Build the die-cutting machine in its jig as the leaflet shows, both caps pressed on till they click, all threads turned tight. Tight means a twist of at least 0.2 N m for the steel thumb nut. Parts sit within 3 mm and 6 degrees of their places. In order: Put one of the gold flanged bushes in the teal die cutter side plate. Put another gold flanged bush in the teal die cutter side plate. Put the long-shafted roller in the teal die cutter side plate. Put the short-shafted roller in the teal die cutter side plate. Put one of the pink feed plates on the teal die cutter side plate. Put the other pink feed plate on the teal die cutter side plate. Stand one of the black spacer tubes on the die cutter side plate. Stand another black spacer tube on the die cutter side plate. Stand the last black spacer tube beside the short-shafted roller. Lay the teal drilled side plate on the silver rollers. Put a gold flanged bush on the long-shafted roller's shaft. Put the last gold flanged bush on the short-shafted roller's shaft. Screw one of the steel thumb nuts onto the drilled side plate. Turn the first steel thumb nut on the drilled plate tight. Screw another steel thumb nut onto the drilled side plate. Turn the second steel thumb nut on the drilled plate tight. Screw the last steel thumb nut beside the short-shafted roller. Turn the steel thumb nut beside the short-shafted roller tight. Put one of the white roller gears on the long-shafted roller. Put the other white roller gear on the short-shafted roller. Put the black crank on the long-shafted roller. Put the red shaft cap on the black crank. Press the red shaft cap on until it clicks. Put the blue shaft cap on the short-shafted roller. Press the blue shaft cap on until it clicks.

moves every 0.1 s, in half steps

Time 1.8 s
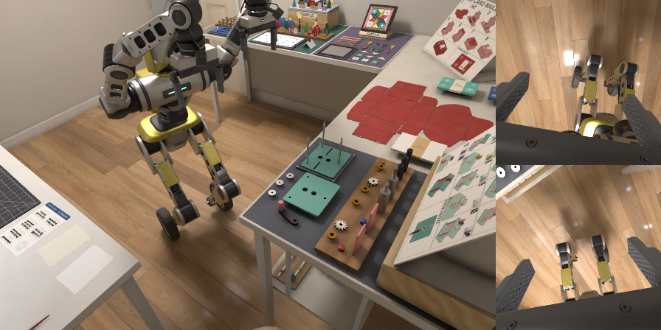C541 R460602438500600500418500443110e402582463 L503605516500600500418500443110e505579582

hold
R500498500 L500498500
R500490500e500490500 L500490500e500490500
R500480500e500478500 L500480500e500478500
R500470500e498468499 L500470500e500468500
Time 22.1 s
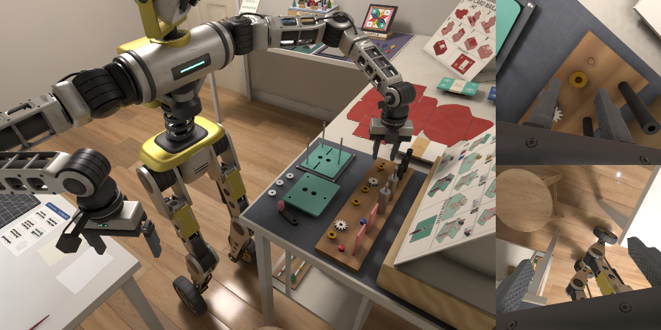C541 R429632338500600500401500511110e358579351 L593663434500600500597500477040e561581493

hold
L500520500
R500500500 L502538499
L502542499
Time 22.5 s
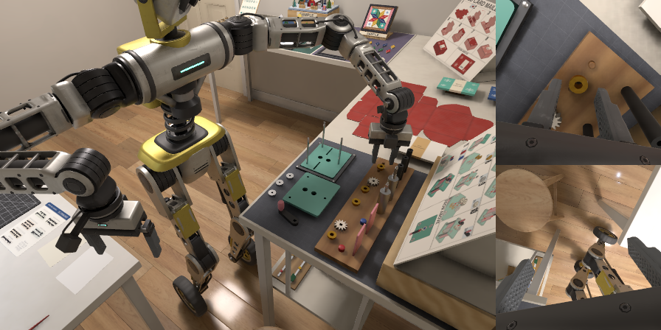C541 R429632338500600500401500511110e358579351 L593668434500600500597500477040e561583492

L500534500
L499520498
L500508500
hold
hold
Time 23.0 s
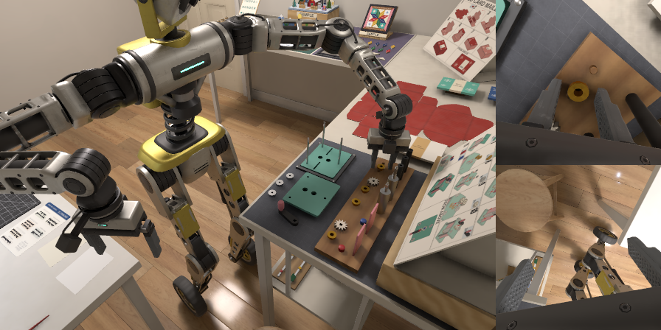C541 R429632338500600500401500511110e358579351 L593672434500600500597500477040e561585490

L500500500498500501460
hold
hold
hold
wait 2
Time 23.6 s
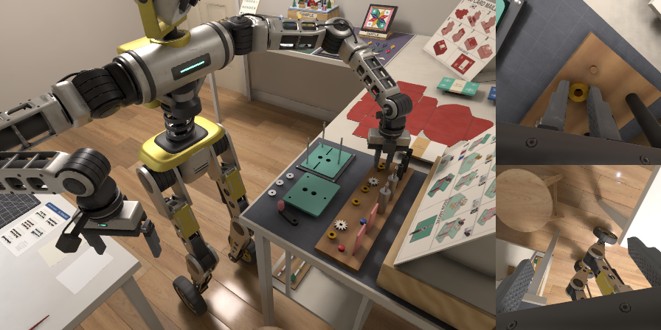C541 R429632338500600500401500511110e358579351 L593672434500600499597500477023e561585491

L500478500
L500452500
L500424500
L498408501
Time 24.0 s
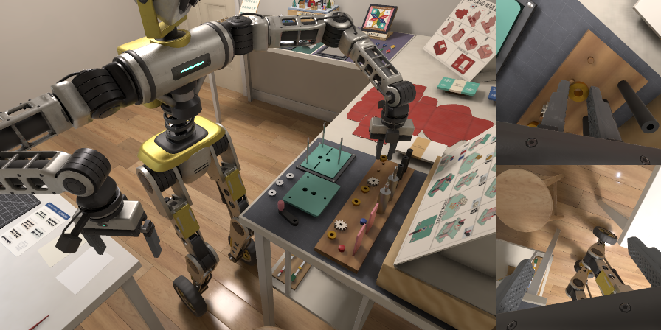C541 R429632338500600500401500511110e358579351 L593660434500600499597500477023e561582494

L487400506
L471406514502498499500
L445430525
L423456538500496500500
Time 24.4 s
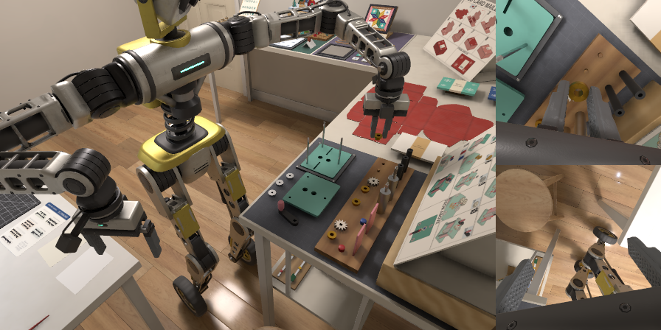C541 R429632338500600500401500511110e358579351 L584642438501600500598499478023e560575503

L410476543501494502500e477492568
L404488545501494502500e474496565
L402494543501494502500e473502561
L404500543501494502500
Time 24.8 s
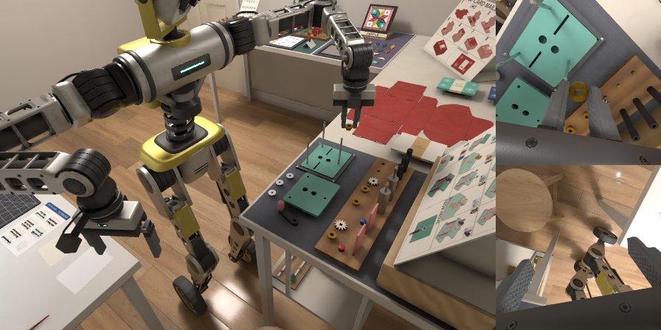C541 R429632338500600500401500511110e358579351 L564639448501600499599499483023e554574517

L410520541501496502500
L419546537501496502500
L445572525
L471592514500498500500
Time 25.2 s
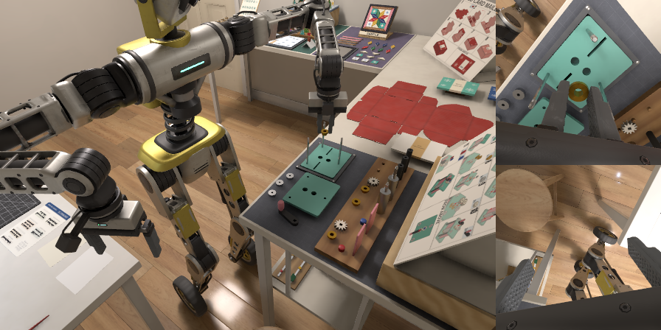C541 R429632338500600500401500511110e358579351 L549651454500600500599500485023e550577525

L487602506
L496598501
L500576500e515512473
L500550500e511508478
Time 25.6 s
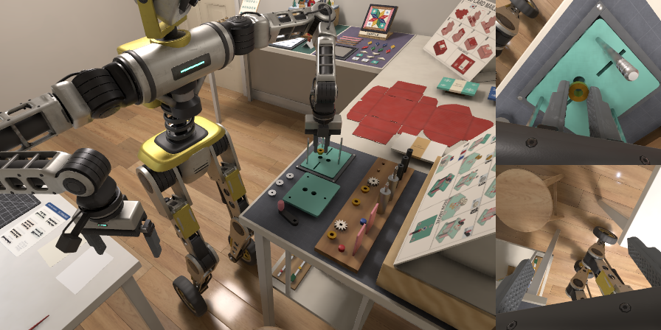C541 R429632338500600500401500511110e358579351 L548668455500600500599500486023e553581519

L500524500e505504488
L500508500
hold
hold
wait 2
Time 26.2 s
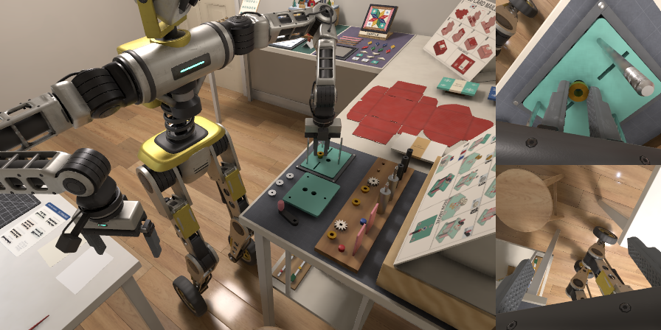C541 R429632338500600500401500511110e358579351 L549672455500600500599500486023e554582518

L500502500501500512500
L500506500504500522500
L502506499503500518500
L500506500
